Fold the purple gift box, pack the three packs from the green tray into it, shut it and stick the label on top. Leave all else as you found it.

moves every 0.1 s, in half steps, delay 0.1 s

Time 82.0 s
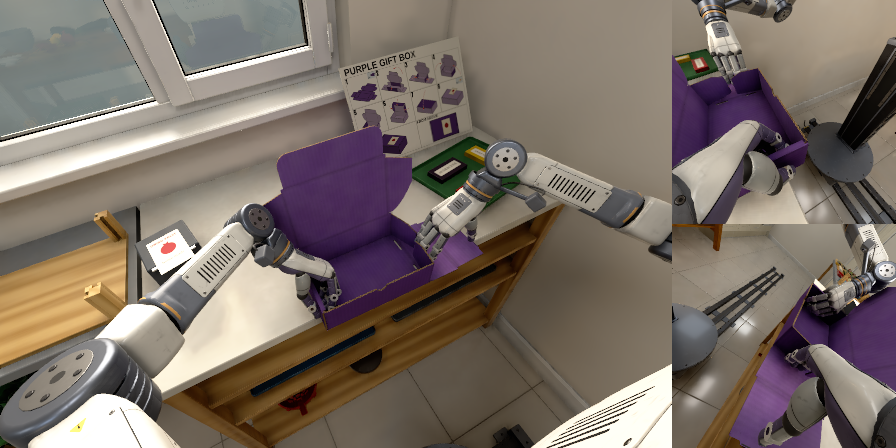C546 R551643356505600502408505460096t515488623i521606624m504606625r488607622l473604602e632609325 L478643322505586449405488471004t518462623i524443625m504443624r488444619l473442609e430582267

R440502461l498501500
R462504458l497501499
R480504459i500502499l499502499
R492502472i501503499
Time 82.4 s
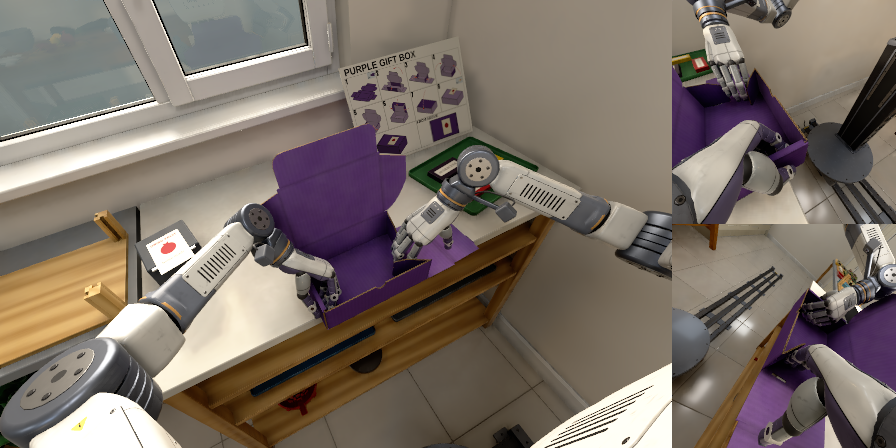C546 R536643351505600502408505460096t515488623i521604625m504606625r488607622l472604602e624612326 L478643322505586449405488471004t518462623i524443625m504444624r489445619l473442609e430582267

Rl501499500
R503498510l501499500
R504492528
R512474535l500499501
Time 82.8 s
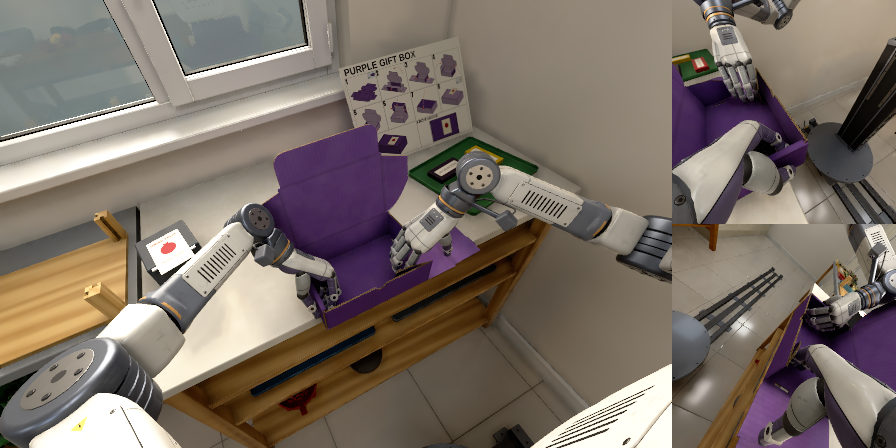C546 R535643347505600502408505460096t515488623i521606624m504606625r488607622l472604602e624613325 L478643322505586449405488471004t518462623i524443625m504444624r489444619l473442609e430582267

R520456535t500504501i500498500m500498500r500498500l500501500
R513428517t500518502i500488502m500488500r500488500l500494504
R496406494i500489501m500488500l500493504
R515412479t499514501i500488501m500488500r500489500l500493504
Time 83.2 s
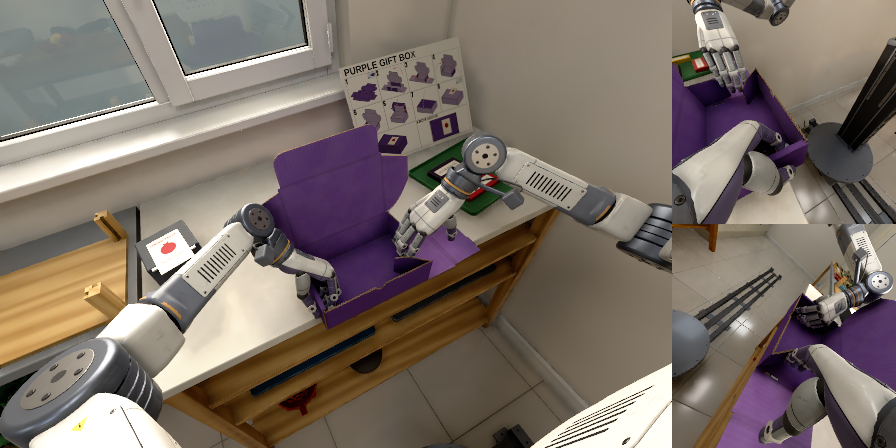C546 R538634353504600502408505460094t516493624i521602625m504603625r488603622l472603603e625609329 L478643322505586449405488471004t518462623i524443625m504444624r489444619l473442609e430582267

R559440479t499511500i500489500m500488500r500489500l500491504e546482495
R601476486496500506500t500511500i500488500m500488500r500489500l500490503
R622502493491500517500t500512500i500489500m500488500r500489500l500490502
R623526507487500523500t500503500i500489500m500488500r500489500l500488501
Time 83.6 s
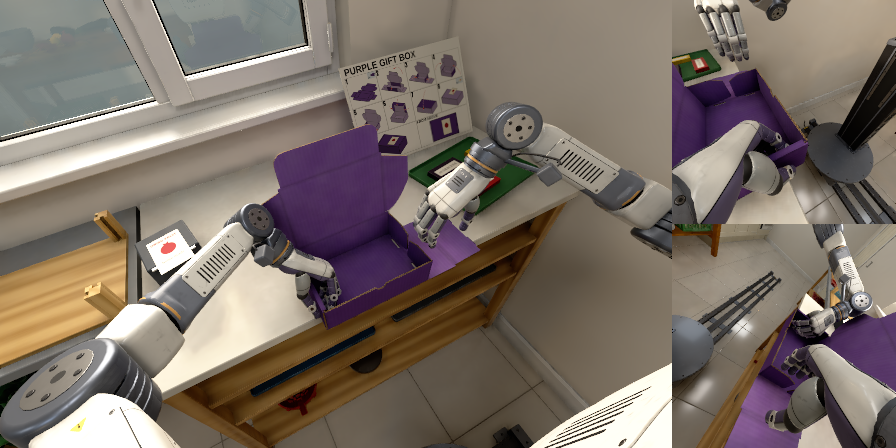C546 R547621349503600502408503460060t515511625i521586626m504586625r488587622l472592608e633605328 L478643322505586449405489471004t518462623i524443625m504444624r489444619l473442609e430582267

R615544521485500525500t500502500i500495500m500495500r500495500l500489500
R594550529487500523500t500502500i500495500m500495500r500495500l500495500
R570544530491500519500i500497500r500497500l500497500
R554540527493500514500t500501500i500498500m500499500
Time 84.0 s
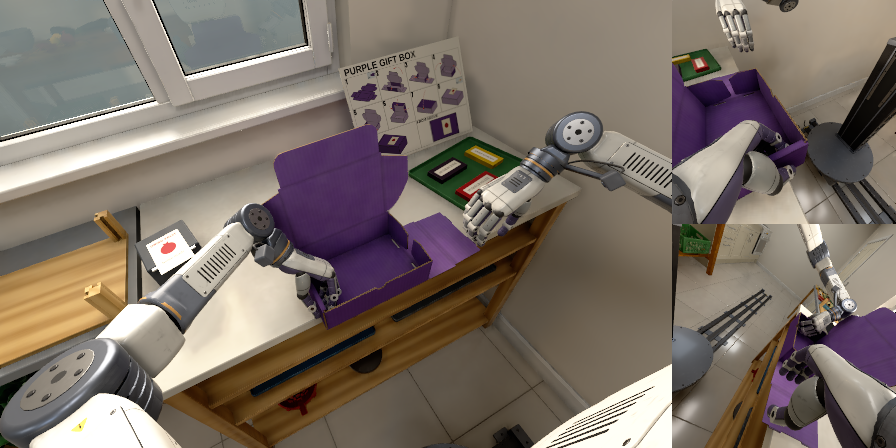C546 R569628351486599494409485461045t515517625i521577626m504576625r488578622l473578609e654601313 L478643322505586449405488471004t518462623i524443625m504444624r489444619l473442609e430582267

R548538525495500512500t501508498i500494499m500497499l500498500
R556554527493500516500t500501500i500499500m500499500l500499500
R566574532489498523500 Lt502465480i496521490m501507496l500501500
R556584525489500523500m500501500
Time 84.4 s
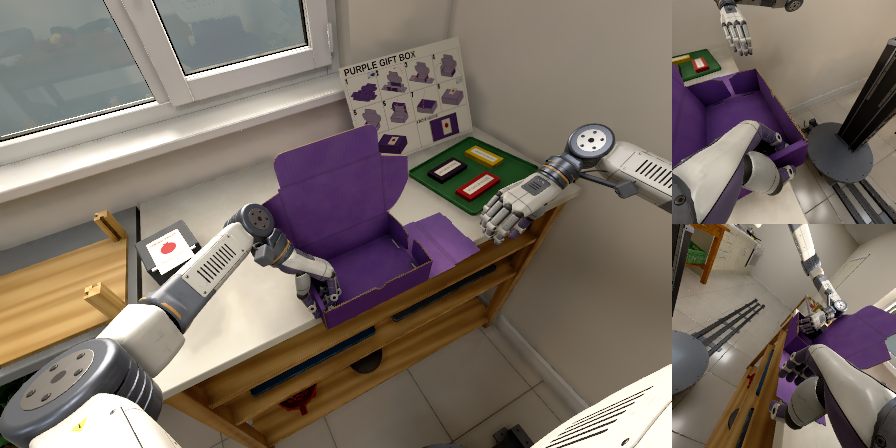C546 R580636356475596490412473462035t515522624i521572625m504573625r488575622l473577609e657602308 L478643322505586449405489471004t518462623i524443625m504444624r489444619l473442609e430582267

R527578514491500519500t500499500i500501500m500501500
R504570504493500514500i500501500
R498566502495498512500
R498548502496500508500
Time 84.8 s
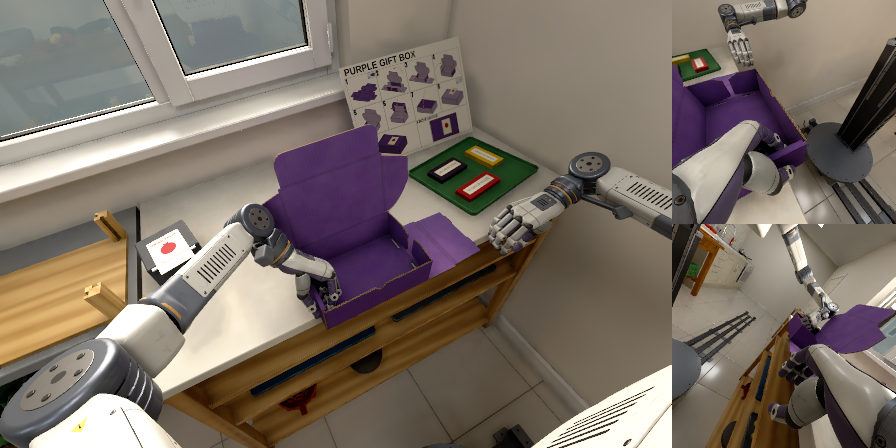C546 R587651359462591483417458464040t515520625i521574625m504574625r488575622l473577609e653609305 L478643322505586449405488471004t517461623i521443625m505443623r488444619l473443609e430582267

R498524502
hold
hold
hold
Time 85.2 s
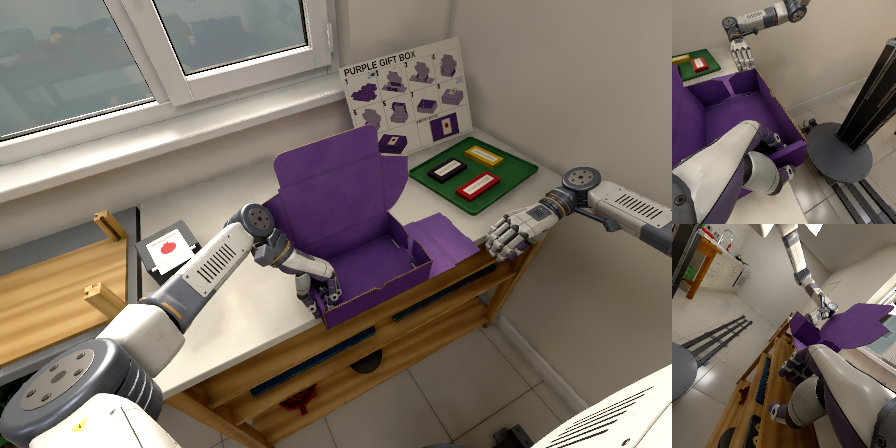C546 R587657358458589482418454464040t515520625i521574626m504574625r488575622l473577609e650612305 L478643322505586449405488471004t517461623i521443625m505443623r488444619l473443609e430582267

hold
R500500502
R500498502
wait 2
Lt502466481i499520491m500507497l500501500
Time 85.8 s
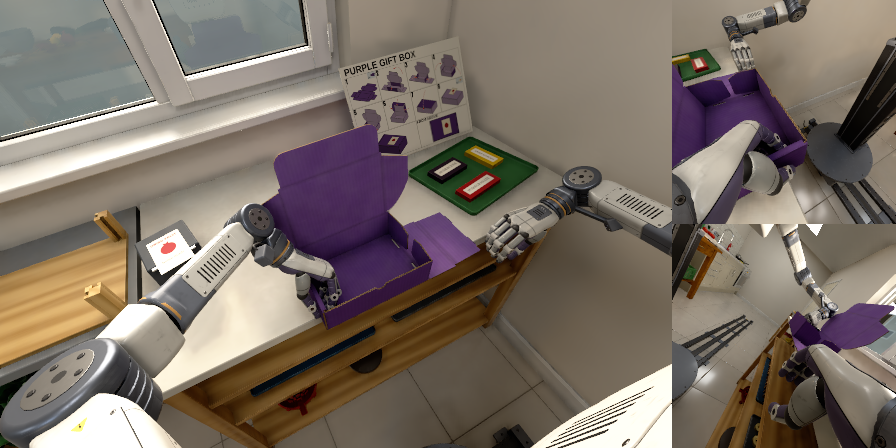C546 R587656358458589482418455464040t515520625i521574626m504574625r488575622l473577609e650611305 L478643322505586449405488471004t517461623i520443625m504443623r488444619l473443609e430582267

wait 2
R484518495498498500500
R463540486
R447556479500496500500
R445556477
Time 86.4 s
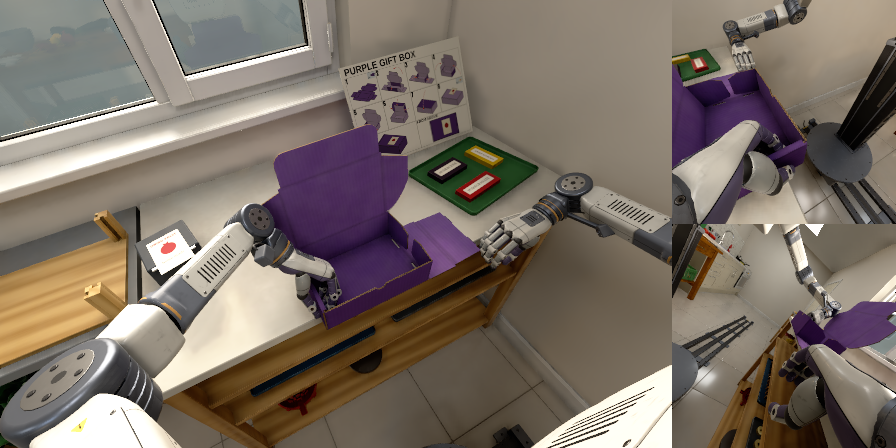C546 R583661356458589481419454464040t515520625i521574626m504574625r488575622l473577609e648613304 L478643322505586448405488472004t517461623i519443625m504443623r488444619l473444609e430582267

R463512486500498500500
R490446499
R501396512502500496500
R493382518503500490500r500500499
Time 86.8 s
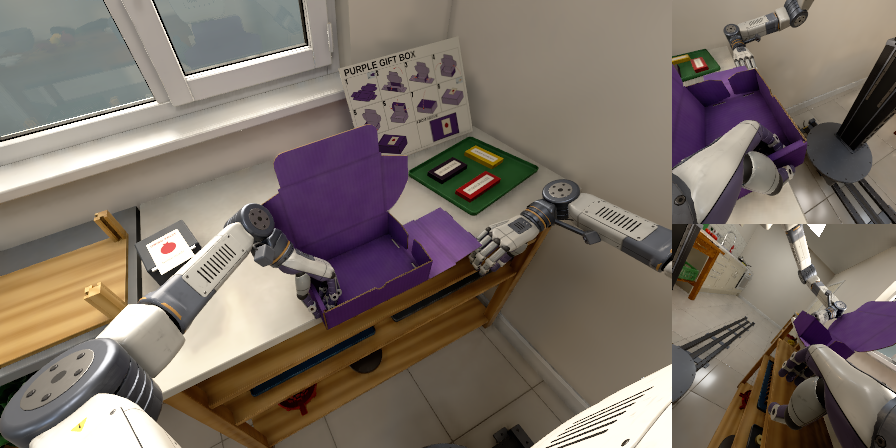C546 R577659354459589481419455463040t515520625i521574626m504574625r488575622l473577609e645616303 L478643322505586448405488472004t517461623i519443625m504443623r488444619l473444609e430582267

R479400519505498488500
R471422518505500488500
R469440516505500490500
R469444516505500490500
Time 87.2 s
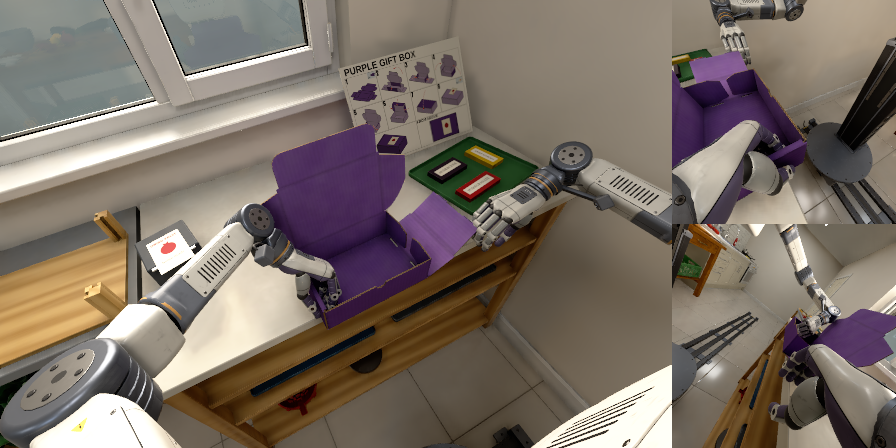C546 R574640357466593484416463461040t515520625i521574626m504574625r488575621l473577609e649610308 L478643322505586448405488471003t517461623i519442625m504443623r488445619l473444609e430582267

R455434513505500486500
R434420508507500482500m499500500r500500501
R418418505509500479500
R410428499509500479500
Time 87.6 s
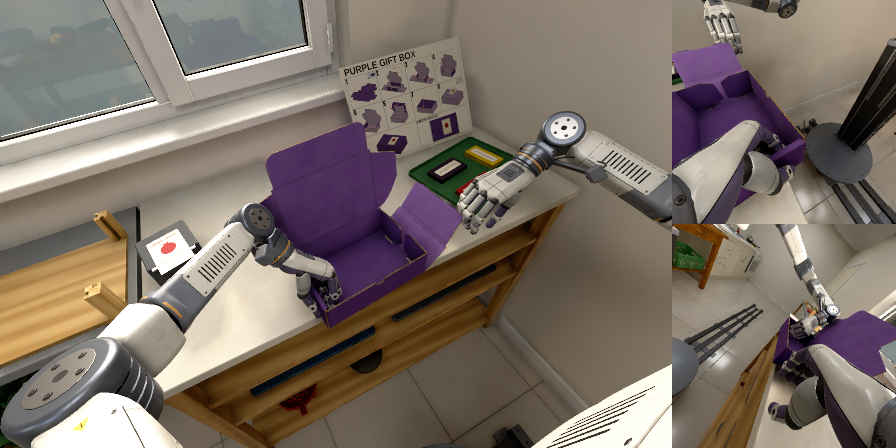C546 R564627359476597489413474459039t515520625i521574626m504574625r488575622l473577609e646606317 L478643322505586448405488471003t517461623i519442625m504443623r488445619l473444609e430582267

R409442493509500483500
R409454487507500486500 Lt501466481i501522490r499498502
R406468473505502488500m499502501
R401478456505502490500
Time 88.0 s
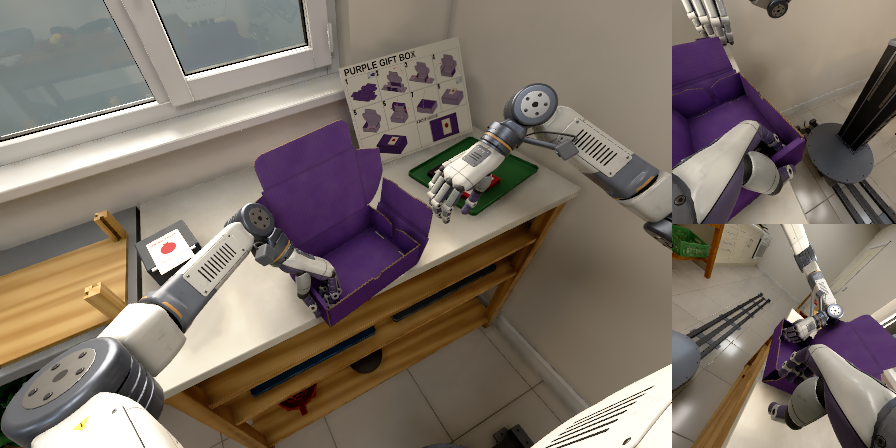C546 R548616358488599494411487457039t515520625i521574626m504573625r488575622l473577609e634604329 L478643322506586449405489471004t518461623i520441625m504444623r488446619l473444609e430582267

R407496451m499503501
R421516458
R444534473500500500500m500502500
R463546482
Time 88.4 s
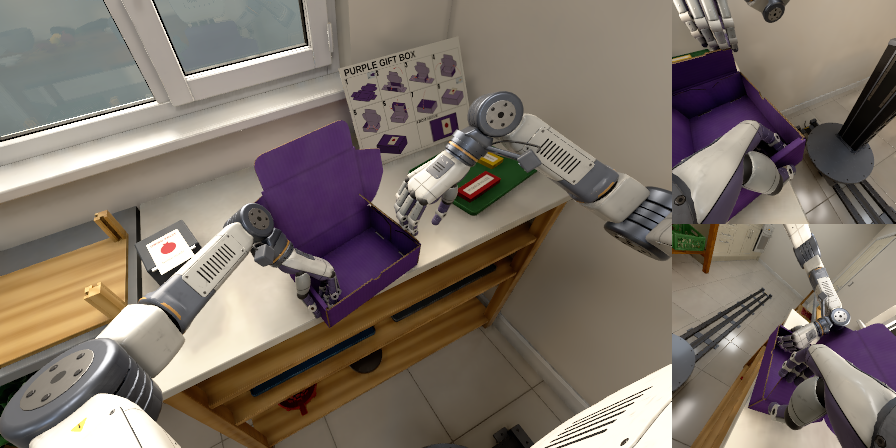C546 R531615349492600497410491458039t515520625i521574626m503574626r488575622l473577609e621606333 L478643322506586449405489471004t518461623i521442625m504444623r488446619l473444609e430582267

R489548487500500498500m501503500 Lt499466481i499521491m500505498
R513546485500500496500
R521544489502500496500
R512544493502500494500
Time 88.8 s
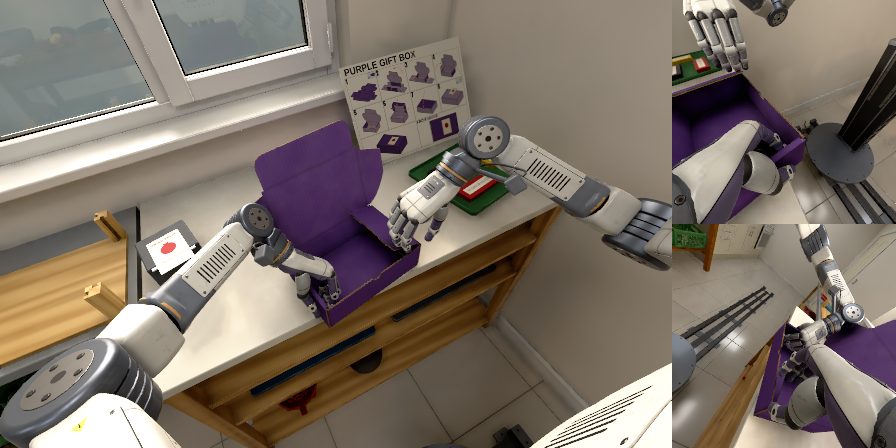C546 R529623347493600497410492458040t515520625i521574626m504575625r488575622l473577609e620609331 L478643322506586449405489471004t518461623i521442625m504444623r488446619l473444609e430582267

R500544498500500494500
R496544500498498492500
R498546502495498490500m500500502
R500558504491498486500t500503500i500497500m500503504r500497500l500498500
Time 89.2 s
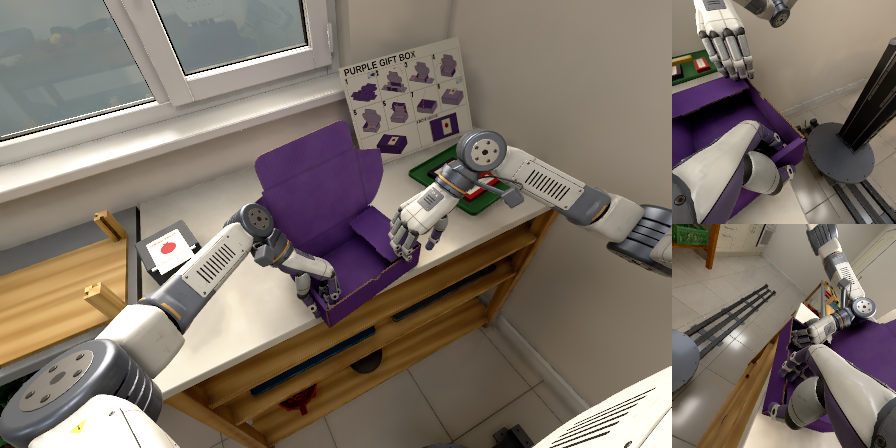C546 R530629345495600497410494457039t515520625i521574626m504574622r488574622l473577609e621611329 L478643322506586449405489470004t518461623i521441625m504444623r488446619l473444609e430582267

R502570504489498483500t500505500i500495500m500500505r500495500l500495500
R504582506489496479500t500505500i500495500r500495500
R509584510485496475500t500505500i500494500r500495500l500495500
R515582513480496473500t500505500i500494500m499506512r500496500l500495500
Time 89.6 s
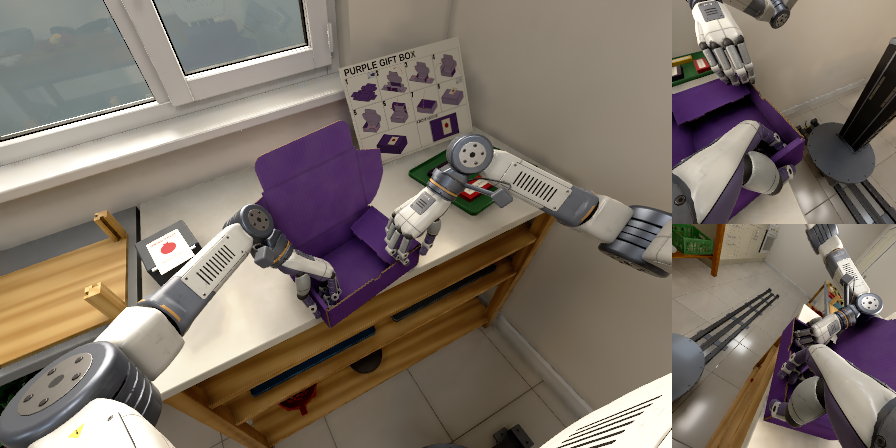C546 R527632344498600491411494455029t515524625i521569626m505566612r488567621l473572609e618611329 L478643322506586450405489470004t518461623i521441625m504444623r488446620l473444609e430582267

R499504510502500502500t500497500i500503500m499504513r500507501l500503500 L499504510498500500500
R490478505509502512500i500506500m499501507r500509501
Ri499507500m500502504r499508500 Lt498466481
Rr500502500
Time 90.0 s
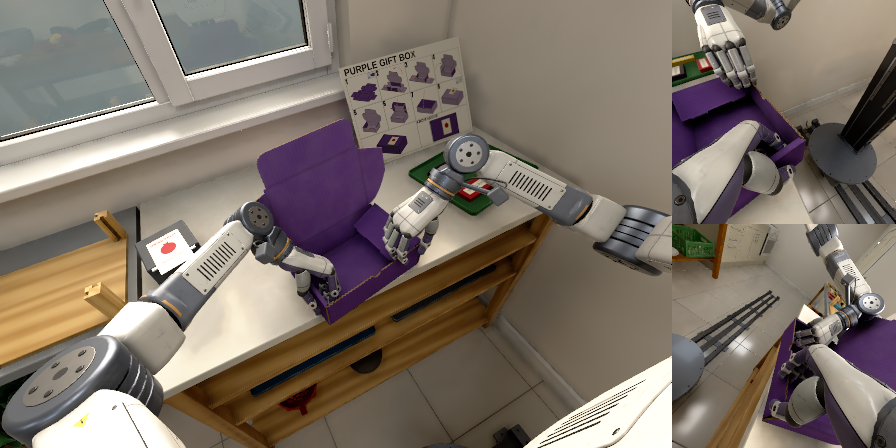C546 R527633346497599490411493455033t515523625i521571626m504571626r488573622l473574609e617612329 L478643324506586450405489470004t518461623i521441625m504444623r488446620l473444609e430582267

Ri500501500r500499500
Rt499500500i500499500m500499500r500497500l500499500 Lt498466481r500499501
R500500504t499488499i500511499m500511499r500508500l500507500 L500508498
Rt499487499i500513499m500513498 L500512498
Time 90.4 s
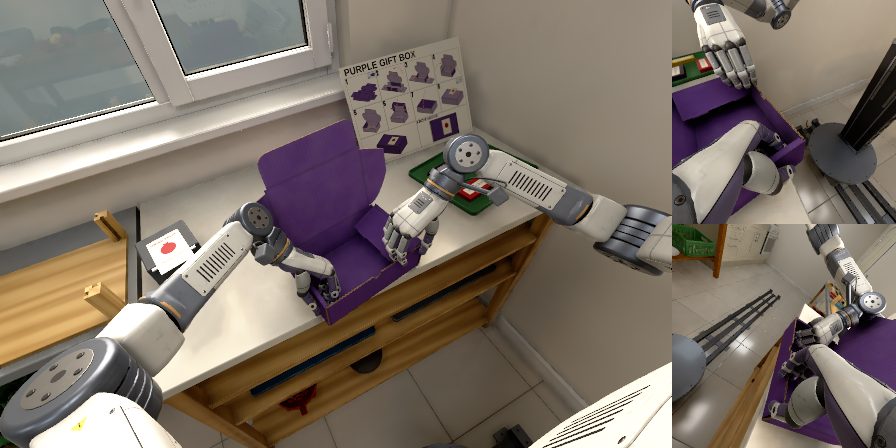C546 R527632345498600490411494455036t516522625i521572626m504573628r488573622l473575609e617611330 L478643323506586450405489470004t518461623i521441625m504444623r488446620l473444609e430582267

R502502502i500514499m500513498l500507500
R504504504500502500500t500497500m500507498l500505500
R504504506t501501501i499505500 L500512498
R504502506i499502500m500501499
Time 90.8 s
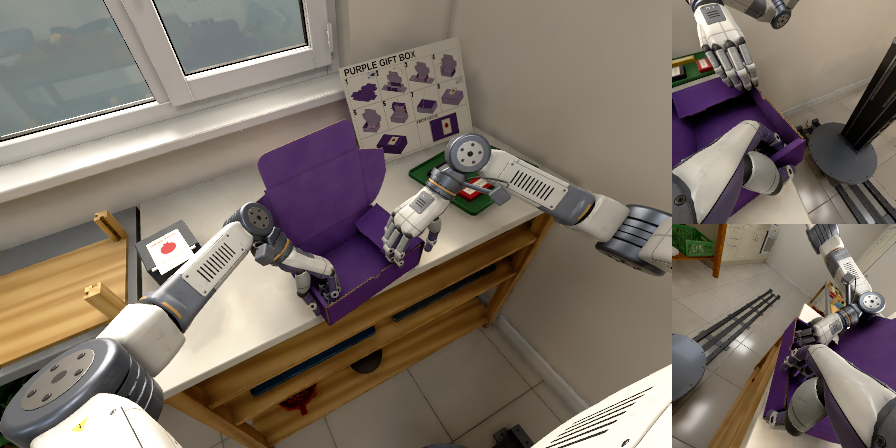C546 R528632346498600491411494455061t514510624i521585625m504587625r488582622l473583609e617611330 L478643323506586450405489470004t518461623i521442625m504444623r488446620l473444609e430582267

R504502506500498500500i499500500m500497500
R504502508500496500500t500501500i499498500m500495500
R505502510498488500500i499497501m500494501
R503502514498476502500i500496501m500494501
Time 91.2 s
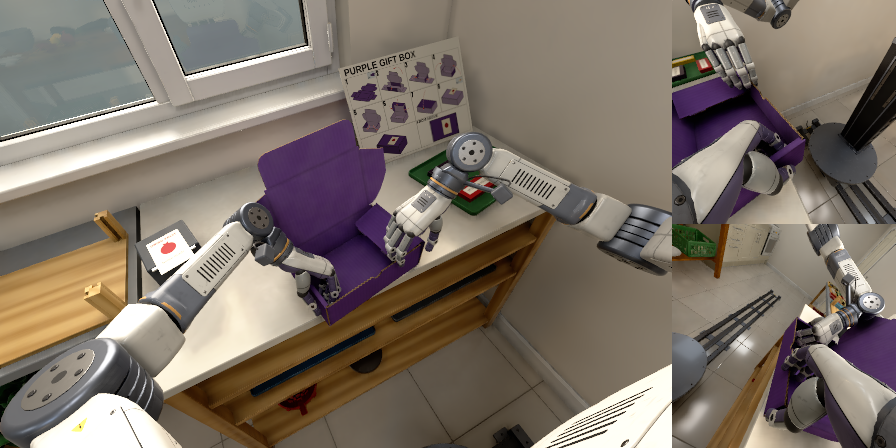C546 R529632346497600491412493454060t515512625i521587625m504586625r488583622l473585609e618611330 L478643323506586450405489470004t518461623i521442625m504444623r488446620l473444609e430582267

R499502514496466504500i500496501m500494500
R497502514494464506500
R497500512491472511500t500502500i500500499m500498500r500496500l500496500
R499496510483484519500t500509499i500497499m500498499r500500499l500499500
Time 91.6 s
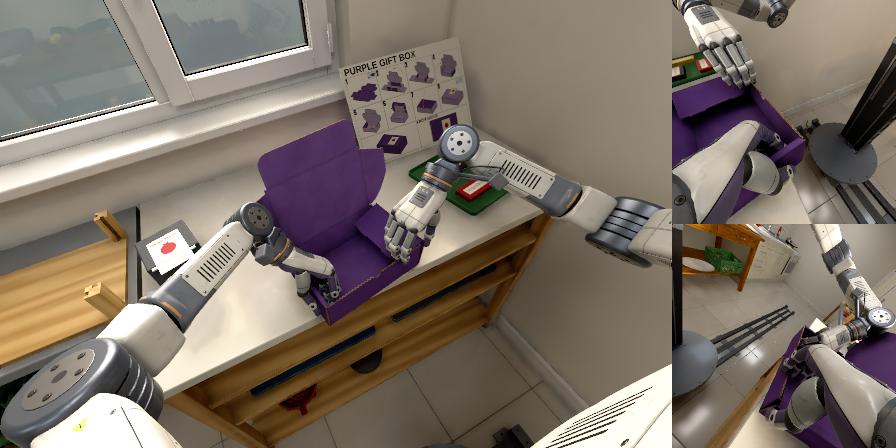C546 R529632349496599487424488436056t515512625i521583626m504582625r488582622l473585609e614609333 L478643323506586450405489470004t518461623i521442625m504444623r488446620l473444609e430582267

R500492508479490523500t500514498i500495499m500498499r500496500l500496500
R500490508477488523500t500510499i500496500 Lt497466481
R496492506483490515500i500497500m500497500r500494500l500495500
R496496504490494507500m500497500r500495500l500495500
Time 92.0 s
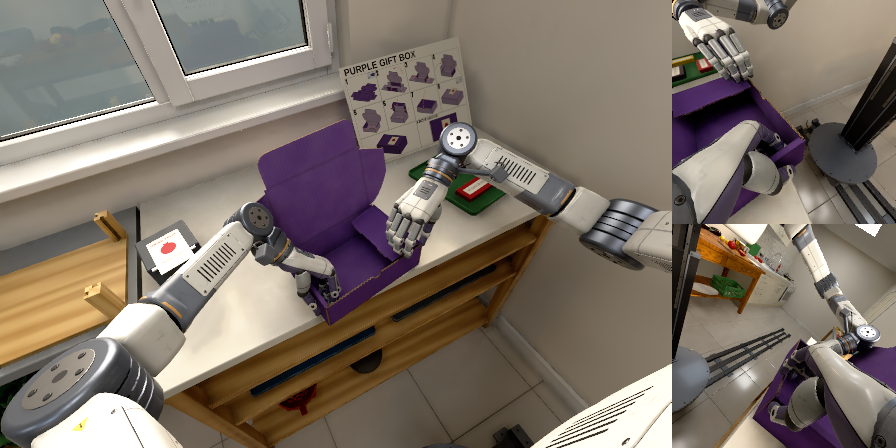C546 R529630349483595473433469433045t516520624i521578625m504580625r488578622l473580609e612610332 L478643323506586450405489470004t518461623i521442625m504444623r488446620l473444609e430582267

R496500502498498502500t499501500
Rt498501500
Rt498500500i500501500
R496500502500502500500t498500500
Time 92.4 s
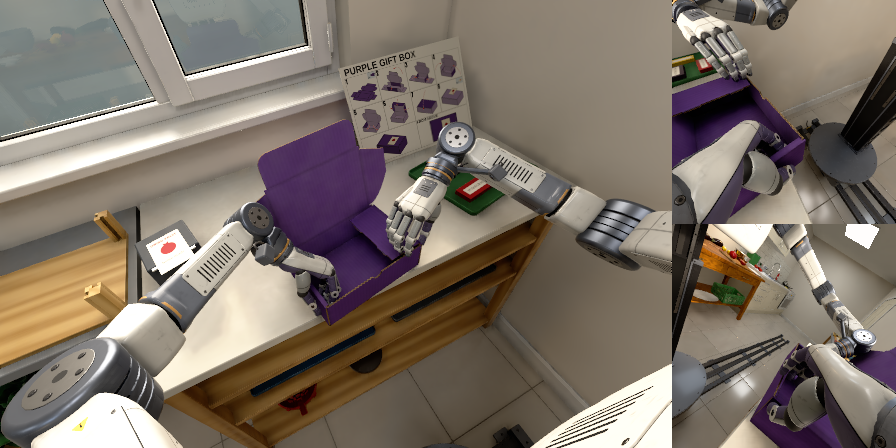C546 R528629349481594471435466432045t517518624i521577625m504578625r488574622l473576609e610610332 L478643323506586450405489470004t518461623i521442625m504444623r488446620l473444609e430582267

R494500506502510502500
R493500512504518504500t499500500m500500501
R489500519506520502500
R485502523504520498500
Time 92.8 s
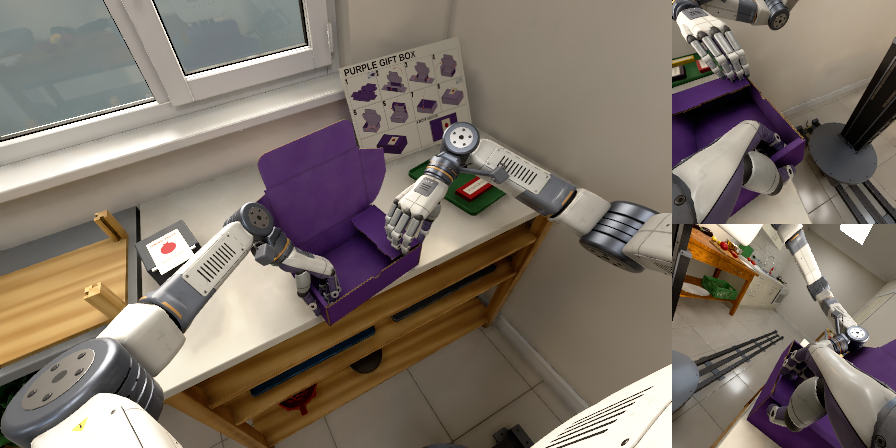C546 R527629351478594474430466437046t516517624i521578625m504578625r488574622l473576609e612611331 L478643323506586450405489470004t518461623i521442625m504444623r488446620l473444609e430582267

R483504523506520492500i500501501
R485504519507518490500t499501500i500500501m500499500r500499500l500499500 Lt496466480m501504498
R491502511
hold
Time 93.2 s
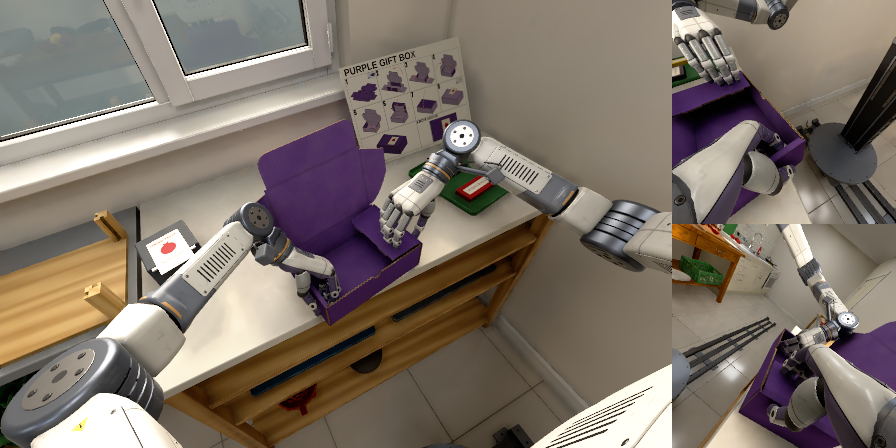C546 R525629355480596481421472445047t516517624i521579626m504578625r488573622l473576609e612610332 L478643323506586450405489470004t518461623i521442625m504444623r488446620l473444609e430582267

hold
R500508500512504491500
R502516498521506483500r500501500l499501500
R500528498523502475500t499500500i500499500r500503500l499503500
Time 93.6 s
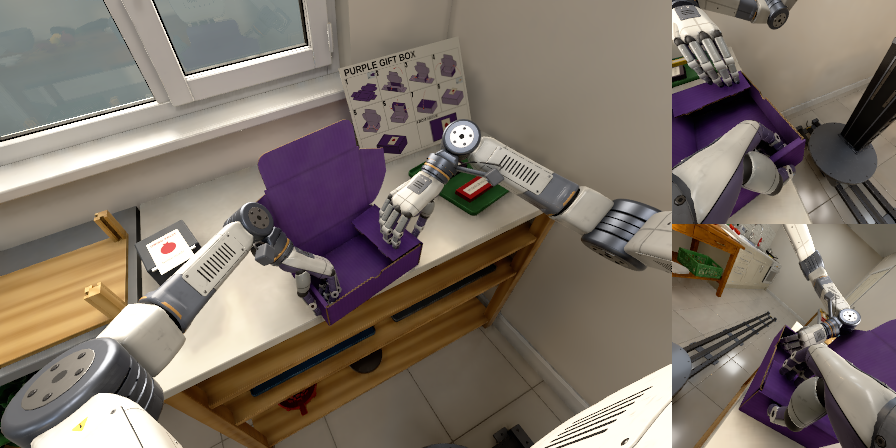C546 R525630355483598486419478445046t515517624i521578626m504578625r488573622l473575609e612610332 L478643323506586450405489470004t518461623i521442625m505444623r488446620l473444609e430582267

R498536500516498469500t500505500i500494500m500495500r500495500l500496500
R494542500502496470500r500495500
R494542500493496474500t500505500i500494500m500501500
R496534502489496483500t500504500i500493500m500503500r500499500l500496500
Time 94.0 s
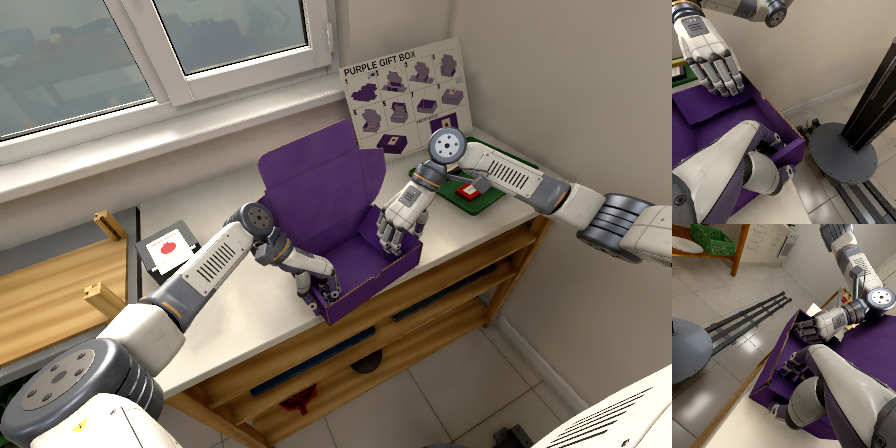C546 R525637355502600493418498443038t515521624i521573626m504574625r488570622l473572609e610608334 L478643323506586450405489470004t518461623i521442625m505444623r488446620l473444609e430582267

R498524504491498490500t500499500i500493500l500495500
R500518506492498492500t501507499i500496499m500496500r500499500l500498500
R502516508487498491500t502523494i500490497m500491498r500497499
R505514510484498493500t503536487i500483494m501488497r500495499
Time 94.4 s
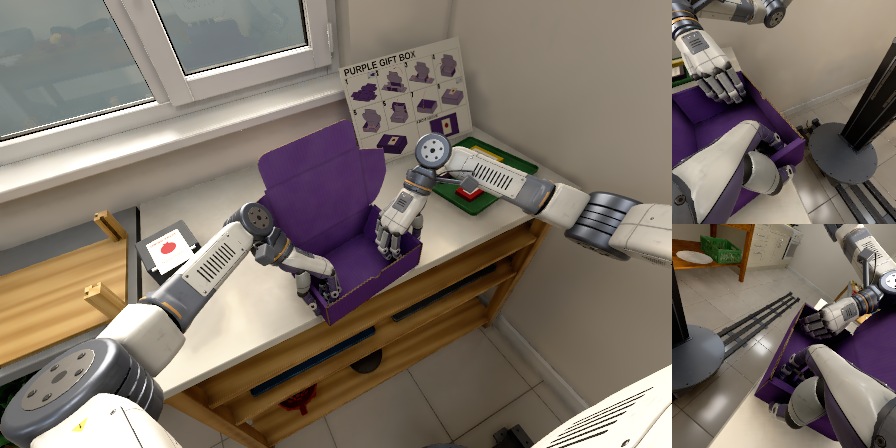C546 R525641355510599487419500442033t515523624i521568625m504575625r488569622l473568609e605607335 L478643323506586450405489470004t518461623i521442625m505444623r488446620l473444609e430582267

R504512508482500497500t503534486i500481493m501490497r500495499
R502508506482500503500t503531487i499480493m500491498r500496499l500498500
R504510506484502507500t503530487i499478492r500495499l499496500
R506508506489502511500t502529487i499478491m500493498
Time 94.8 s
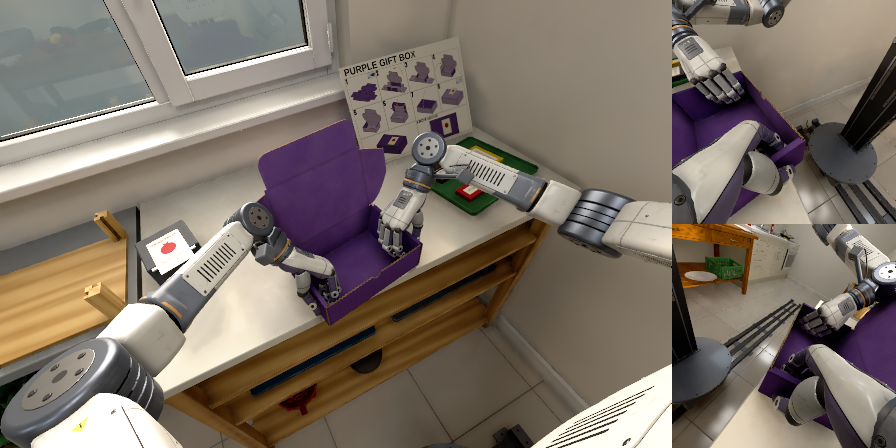C546 R527642356511596475419495442016t516534622i521564624m504565623r488565621l473568609e602607336 L478643323506586450405489470004t517461623i521442625m505444623r488446620l473444609e430582267

R506508506491504511500t502529487i499478491m500493498r500496499l500496500
R504504504i498478491m500493498r500496499l500496500
R502500504t502523490i498481493r500498500
R502502504i498479492m500495499l500497500
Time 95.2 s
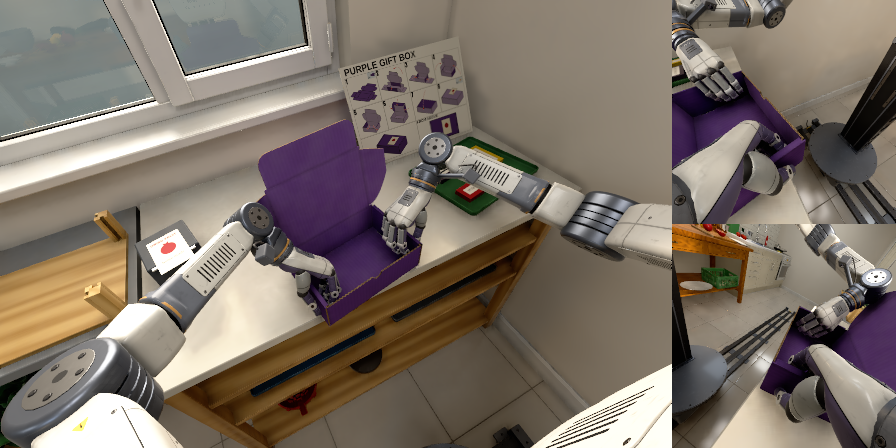C546 R528642357505595471418488444004t516541620i521559623m504560622r488561620l473563609e604608335 L478643323506586450405489470004t517462623i521442625m505444623r488446620l473444609e430582267

R500504504502498498500t502523489i499478490m501493498r500499500l500497500
R496508500509496487500t502524489i500476490m501491498r501497500l500497500
R492512498515494479500 Lt495466481m500504499r499499501
R494512498513494481500i500475489m500491496r500497499l500497499
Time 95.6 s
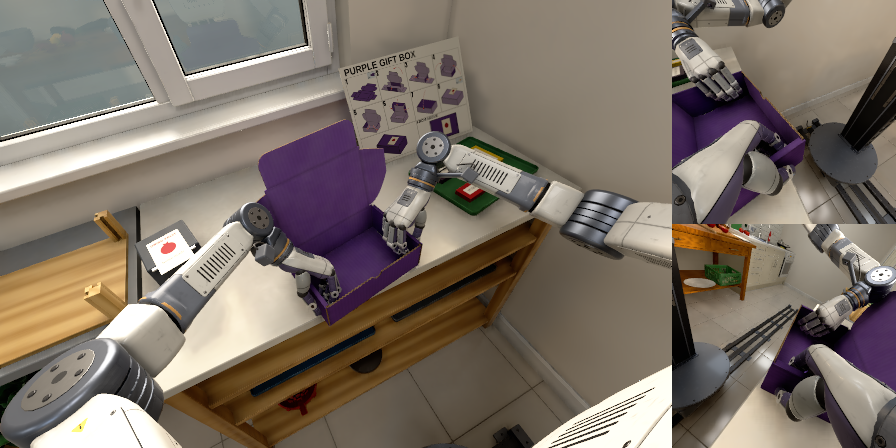C546 R528642357510596474419493442003t516541621i521559625m504559623r488560620l472560609e603607336 L478643323506586450405489469004t517461623i521442625m505444623r488446620l473444609e430582267

Rt502526487i498477489r500497499l500497499
hold
Ri498479490m500494497r500499500
hold
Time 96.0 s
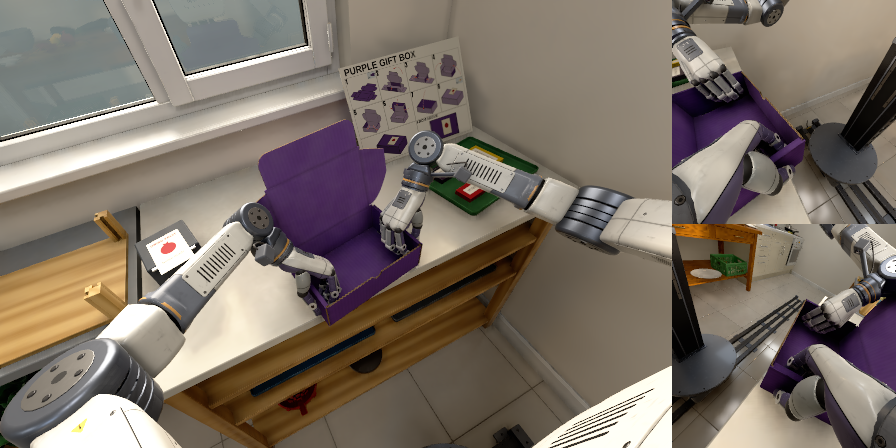C546 R528642357516596478420500440003t517539622i522557625m504558623r488558620l472557609e601605337 L478643323506586450405489469004t517461623i521442625m504444624r488446620l473444609e430582267

R502512502494500494500t500521491i499486494m501495498l501500500
R500512500485500485500t499515495i502489496m501497499
R498516502477500477500t499510497i502491497
R498522502473500476500t498507498i500492498m500498499r500500501
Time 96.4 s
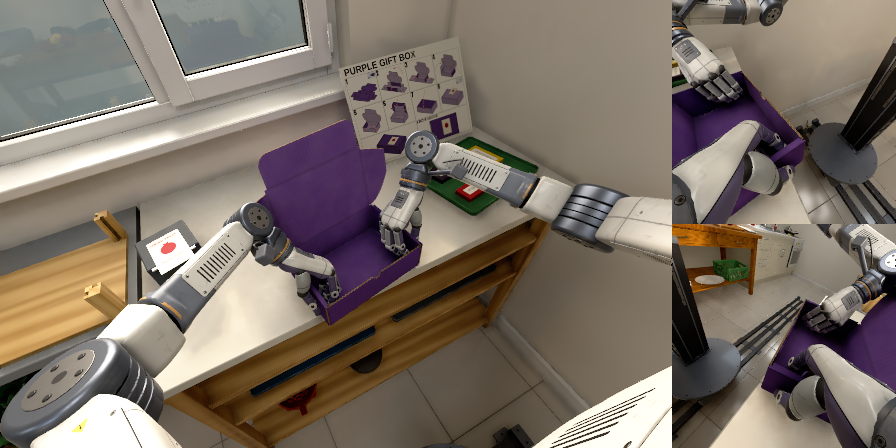C546 R528642357522594473420501440004t516539622i521558625m505558623r488558620l473557609e599605338 L478643323506586450405489469004t517462623i521442625m504444624r488446620l473444609e430582267

R500524502473500478500t498506498i500494498m500499499r500501500l500501500
R500524502475500479500t499506498i500493498m500499500
R502526502481500483500t502509497i500494498m500502502
Rt502510497m500501502r500501501
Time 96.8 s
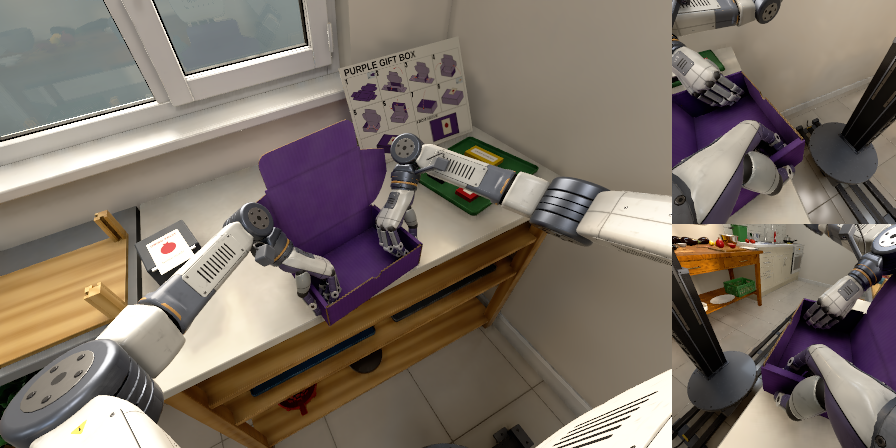C546 R528643357531586461420501440006t514537623i521557625m504558622r488559620l473558609e589601340 L478643323506587450405489469004t517461623i521442625m504444624r487446620l473444609e430582267

Rr500501501l499501500
Rt502509497
hold
R502524502487502489500t501508498
R504518500494502494500 L498508498
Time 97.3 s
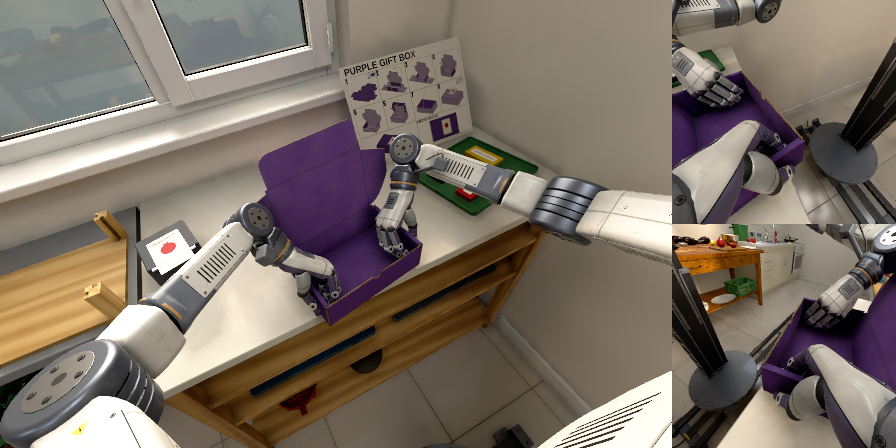C546 R528643357532586461421502439006t515537623i521557625m504559624r488559621l473559609e588601340 L478643323506587450406489469004t517461623i521442625m504444624r487446620l473444609e431582267

R504510498500502500500 L498504498
R504508498498506500500 L494504504
R504506500496512498500 L489504513
R504506500494516496500 L483504523
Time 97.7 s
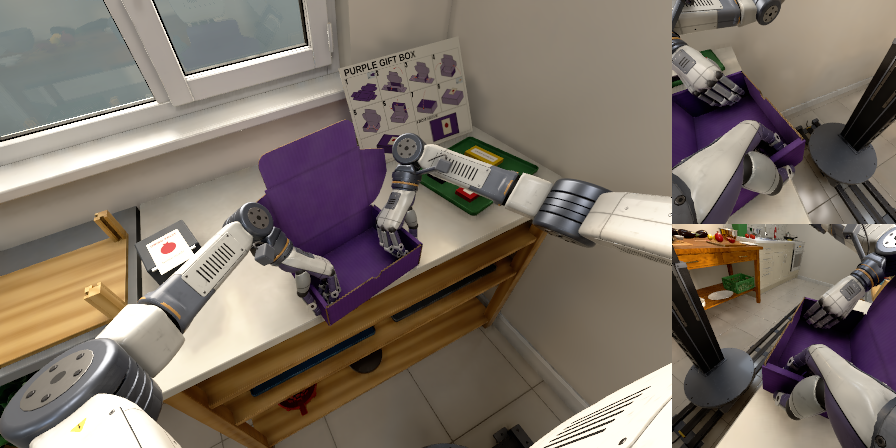C546 R528643357530588463420502440006t515537623i521558625m504559624r488559621l472559609e592603339 L478643323506586450405489469004t517461623i521441625m504444624r487446620l473444609e430582267

R504508500496518496500t501505498i499496499 L482504529r500501500
R504508500496518498500t500502500i500498500 L482504529
R502506500498516500500t500499500i500501500m500501500r500501500l500501500 L485504525
R502504502498514500500t500497500i500503500m500504500r500503500l500504500 L491510517
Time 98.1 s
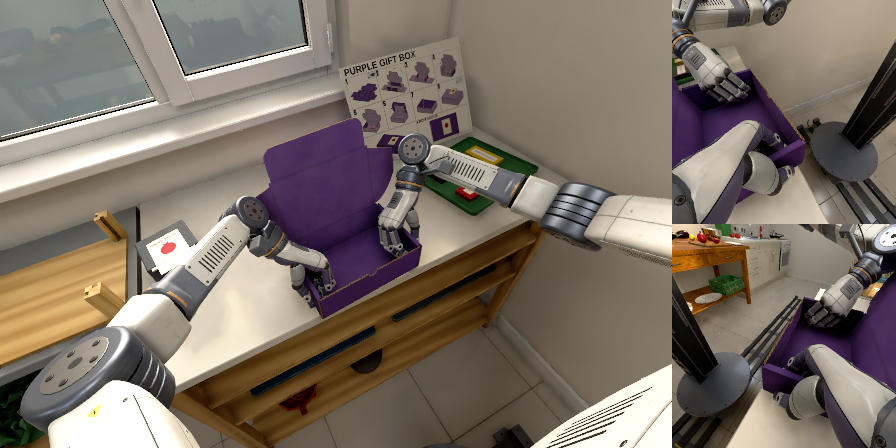C546 R528643356527587459414502449007t515537623i521558625m504559624r488560621l472559609e595604338 L475643328506586450405489470004t516461623i521442625m504443624r487445620l473444609e433582271

R500498504500514500500t500495500i500505500m500506500r500506500l500506500 L494514508
R500496504502512502500t500481500i500517499m500515500r500514500l498516501 Li499519492r500501500
R500496504502508502500t500480501i500519500m500516501r500512501l500517501
Ri500514500m500513501r500512501l500515500 L498514502
